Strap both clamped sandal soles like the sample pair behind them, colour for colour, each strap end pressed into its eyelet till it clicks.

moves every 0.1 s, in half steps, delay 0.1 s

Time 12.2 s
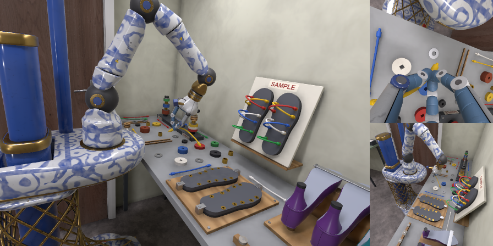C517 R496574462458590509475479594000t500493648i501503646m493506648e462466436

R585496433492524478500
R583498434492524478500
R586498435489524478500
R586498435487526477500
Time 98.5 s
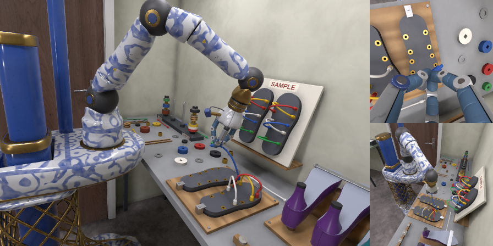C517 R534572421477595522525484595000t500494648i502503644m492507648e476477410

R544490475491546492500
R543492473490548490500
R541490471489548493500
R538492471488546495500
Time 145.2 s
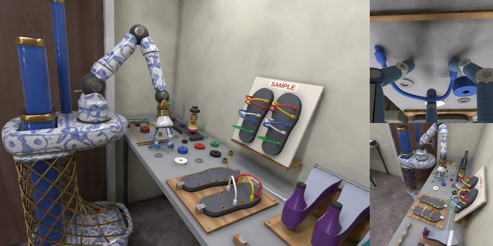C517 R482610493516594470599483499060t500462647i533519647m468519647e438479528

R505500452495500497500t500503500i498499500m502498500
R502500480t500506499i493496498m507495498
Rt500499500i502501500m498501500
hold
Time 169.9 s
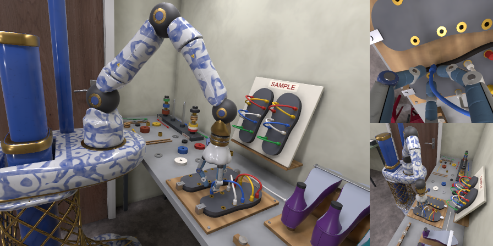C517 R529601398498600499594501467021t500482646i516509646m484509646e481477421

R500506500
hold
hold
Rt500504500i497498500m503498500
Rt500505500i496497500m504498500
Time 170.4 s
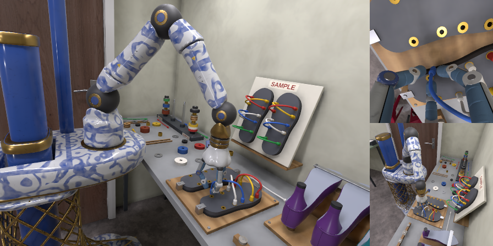C517 R529602398498600499594501467020t500482646i516509646m484509646e482478421

Ri496497500
Rt500505500i496497500m504498500
Rt500505500i496498500m504498500
Rt500505500i495498500m504498500
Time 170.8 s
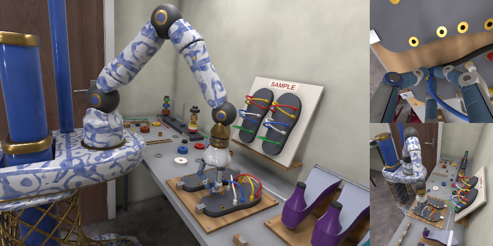C517 R529602398498600499594501467009t500488647i511506647m488507646e482478421

Rt500505500i495498500m504497500
Rt500505500i495497500m504497500
Rt500506499i499499499m505497500
Rt500508498m506496499
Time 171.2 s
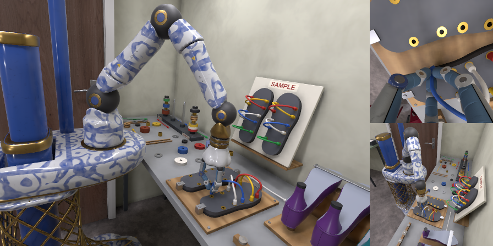C517 R529602398498600499594501467004t500491648i509505648m491505648e482478421

Rt500505498i495497497m504497498
Rt500520488i476486484m522487484
Rt500532477i463479467m536479466
Rt500539468i457475453m542475452
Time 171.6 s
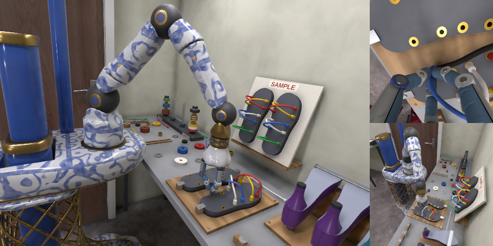C517 R529602398498600499594501467003t500492648i509505647m491505648e482478421

Rt500538468
hold
Rt500535472i460477459m540477458
Rt500530478i465479468m535480468
Rt500525484i470483477m529483477
Rt500521487i475486482m524486482
R502490499
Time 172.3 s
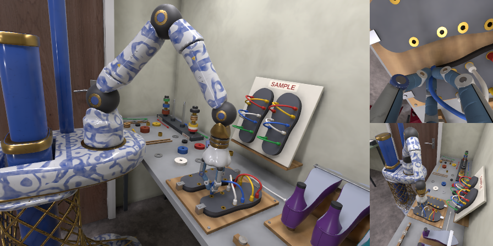C517 R529602398498600499594502467002t500492648i508505647m492505648e482478421

R502468499
R507450499501494494500t500520489i477487485m523487484
R520446502501484486500t500517490i480489488m519489487
R530458502502476480500t500512494i486492493m514493492
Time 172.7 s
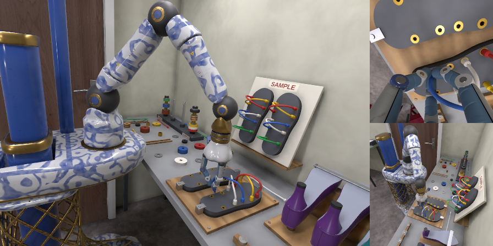C517 R530596398500600499595500469002t500492648i509505647m491504648e479475421

R533476502501474476500t500510495i489494495m510495494
R528496500501478479500
R521514501499482483500m511495494
R513522500500488487500t500511494i487493494m512494493
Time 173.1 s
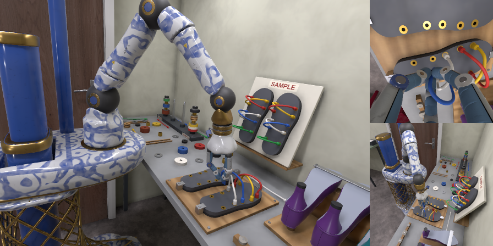C517 R537591398515599501598486485003t500491648i509504647m491504648e473472418

R506514501t500512494i486493493m513494492
R502504499500498497500t500513493i485492492m514493491
Rt500514493i484491492m515492491
R500500500t500515492i483491490m516492490
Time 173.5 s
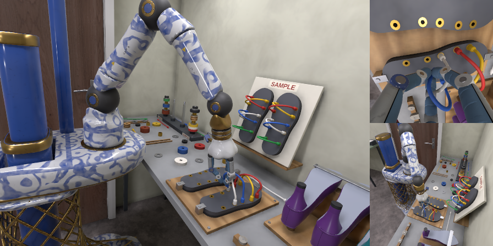C517 R539594398520598501598480491003t500491648i509504647m491504648e474473416

Rt500513493i485492492m514493491
Rt500510495i489494495m510495494
hold
R501502502500500510500m511495494
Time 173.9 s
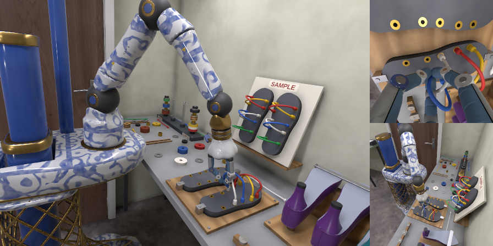C517 R539594398520598501598480491003t500491648i509504647m491504648e474473416

R503504503500500526500t500511494i487493493m512494493
R505506503499500534500t500512494i486493493m513494493
R504506502499500534500t500513493i485492492m514493491
R503506500498500533500t500514493m515493491
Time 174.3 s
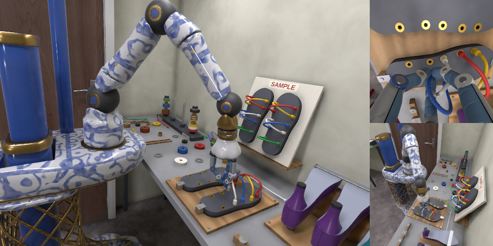C517 R539595399506600502599494491003t500491648i509504647m491504648e479476418

R503508500498500535500t500511495i488494495m511495494
R504510505498500535500t500510495i489494495m510495494
R504510505498500533500
R503506503499500521500t500511495i488494494m512495494
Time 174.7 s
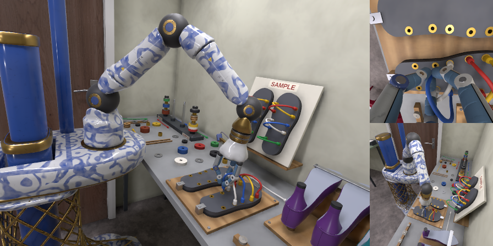C517 R539596399481598501598519491003t500491649i509504648m491504648e489485420

R502504499500500510500t500512494i487493493m513494493
Rt500513493i486493492m514493492
Rt500514492i484492491m515493491
Rt500515492m516492490
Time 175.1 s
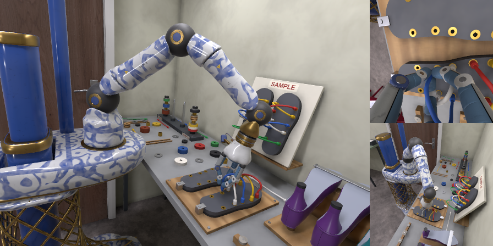C517 R539597399471596501595528491003t500491649i509504648m491504648e494490420

Ri482491489m517492489
Rt500516491
R500498500503502495500t500511494i487494493m512495493
R500498500509504482500t500510495i489495495m510496494
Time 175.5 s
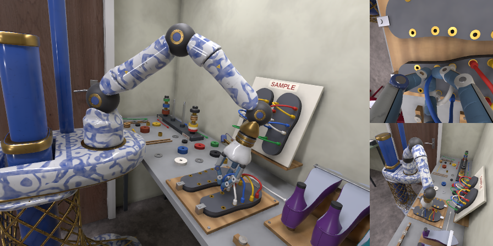C517 R539597399472596501595528491003t500491649i509504647m491504648e494490420

R499496498515504475500
R496496498517502470500t500511495i488494494m512495494
R496496498517504470500t500512494i487493493m513494493
R497496500517504470500t500513493i486493492m514493492
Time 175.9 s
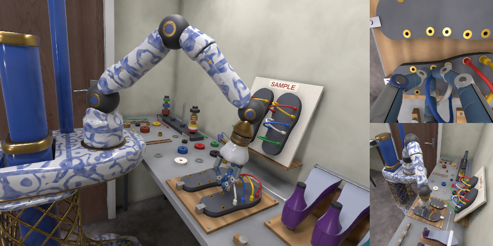C517 R539597399487599510599514490003t500491649i509504647m491504648e488484416

R497498500519504469500i484492491m515493491
R496500498519504469500t500515492m516492490
R495500497517504470500i482491490m517492490
R496502498517504470500t500516491i481490489m518491489
